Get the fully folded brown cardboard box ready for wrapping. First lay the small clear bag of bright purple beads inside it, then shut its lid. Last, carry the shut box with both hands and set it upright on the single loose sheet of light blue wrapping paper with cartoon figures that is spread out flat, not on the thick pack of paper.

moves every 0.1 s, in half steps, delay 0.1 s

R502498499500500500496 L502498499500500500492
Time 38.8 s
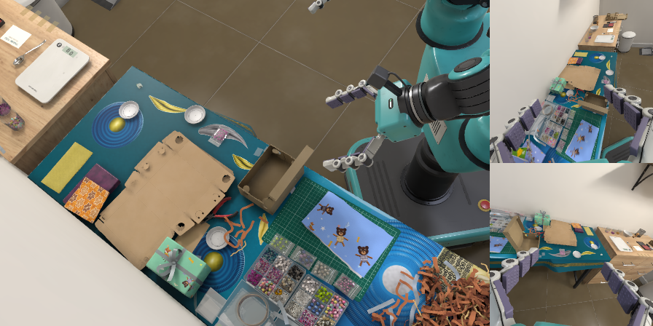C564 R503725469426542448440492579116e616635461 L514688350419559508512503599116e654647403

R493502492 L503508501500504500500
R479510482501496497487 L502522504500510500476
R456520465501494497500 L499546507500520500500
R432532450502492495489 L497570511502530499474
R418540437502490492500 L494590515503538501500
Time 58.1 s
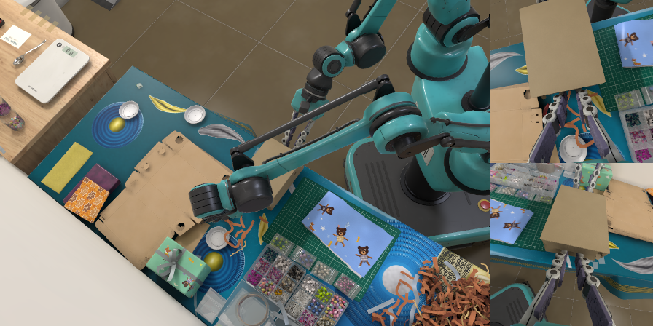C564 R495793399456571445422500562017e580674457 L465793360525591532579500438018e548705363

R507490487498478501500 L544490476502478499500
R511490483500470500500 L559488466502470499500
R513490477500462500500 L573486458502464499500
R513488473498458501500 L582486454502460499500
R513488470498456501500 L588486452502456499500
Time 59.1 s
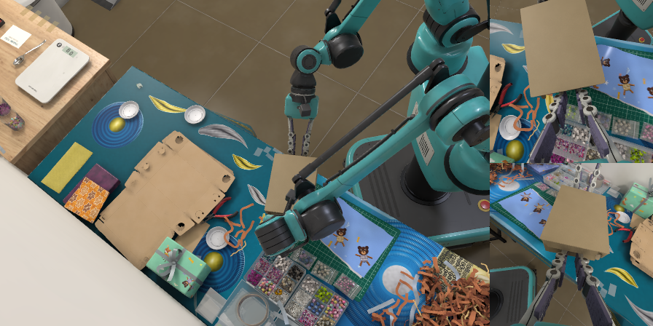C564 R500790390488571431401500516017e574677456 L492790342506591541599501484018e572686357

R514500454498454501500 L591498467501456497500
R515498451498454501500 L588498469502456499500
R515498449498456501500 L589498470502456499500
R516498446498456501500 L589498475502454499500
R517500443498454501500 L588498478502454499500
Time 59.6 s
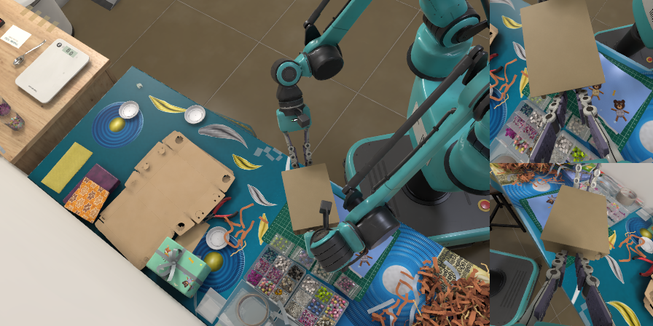C564 R502791381512571431402500482017e566681452 L511791333492591541598501518018e587678357

R521500441497454499500 L586498479502456499500
R521500438497454499500 L583500480502456499500
R522498436497454499500 L582500483502456499500
R524498435498454501500 L581500486503456501500
R526500434498454501500 L579500487503456501500
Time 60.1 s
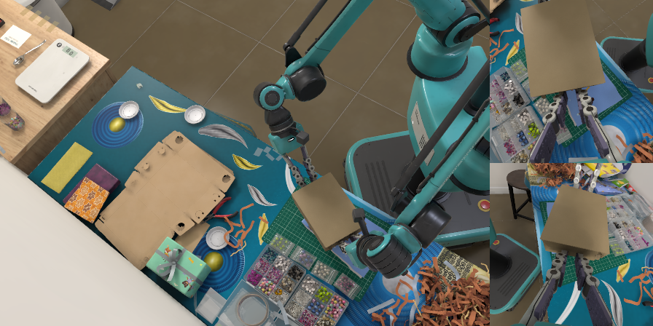C564 R505791369535571439413500450017e558688444 L529791327479591536587501550018e600673362

R527506436500458500500 L572506491503458501500
R523516442499464498500 L561514492502464499500
R519532460497476499500 L539530497502476499500
R513544477497488499500 L519542501
R510542493 L504542503
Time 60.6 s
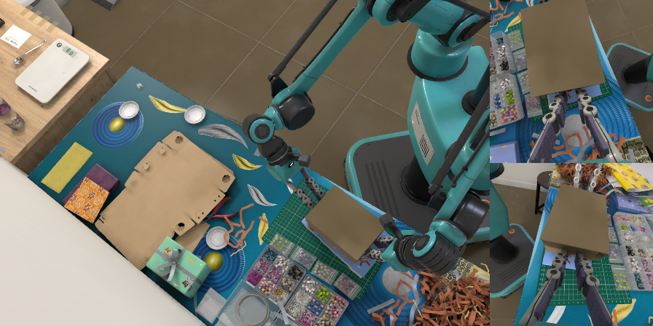C564 R509794357551571452431500428017e552697434 L544794324469591529569500573018e608671366

R507532496 L498532505
R508516498 L498518505
R508506498 L498506505
hold
hold
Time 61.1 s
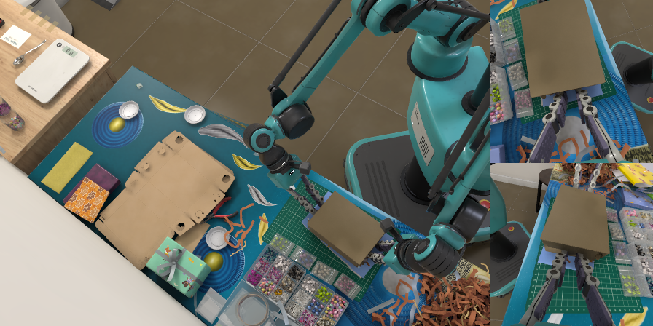C564 R509801356552571452432500427017e550700432 L545801324469591528568500574018e604673361

hold
R493494508 L508494493
R483488518498500501514 L520486482501500502512
R474460528 L530460475
R472430529500500500540 L532430476500500500540
R478402526500500500540 L528404480500500500540
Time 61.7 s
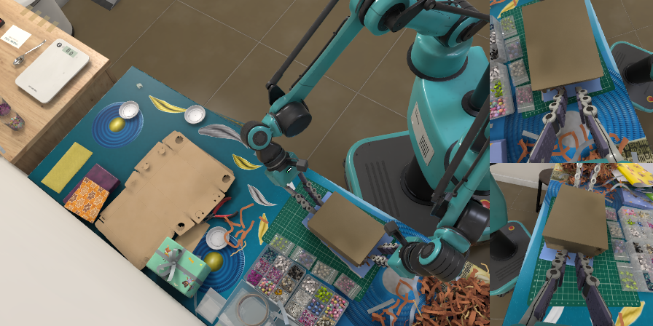C564 R507800359551571452432500427021e549700433 L547799321469591529568500574018e606672361

R480396522500500500538 L523396483500500500540
R486410517 L517410486498500501540
R491434512 L513434491500500500540
R495462507 L507462496500500500523
hold
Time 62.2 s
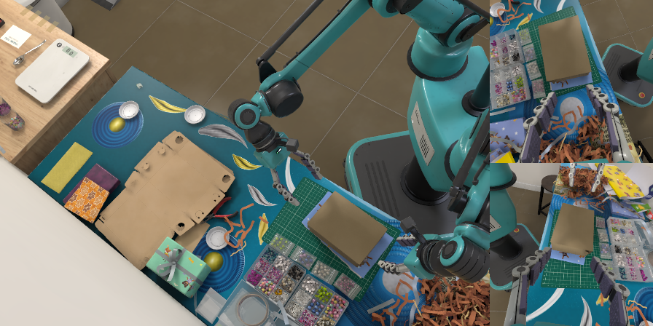C564 R502781363551571452432500427080e554693439 L552781317469591528568500574069e616670376

R501492502
hold
hold
hold
hold
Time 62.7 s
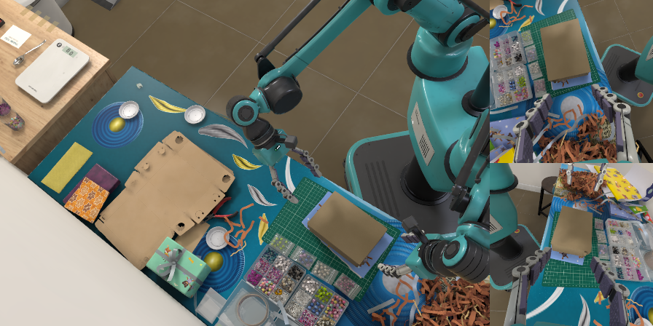C564 R502779363551571452432500427080e554692439 L552779317469591529568500574080e616670377

hold
hold
hold
hold
hold
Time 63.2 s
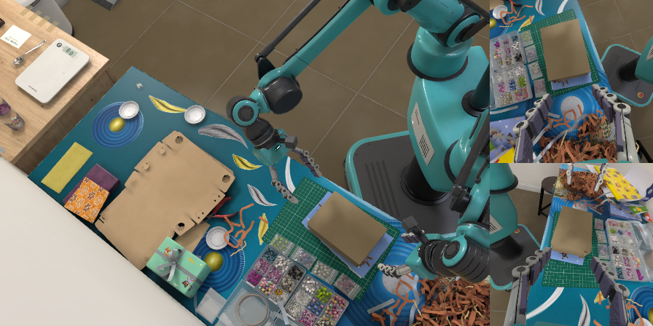C564 R502779363552571452432500427080e554692439 L552779317469591529568500574080e616670377

done
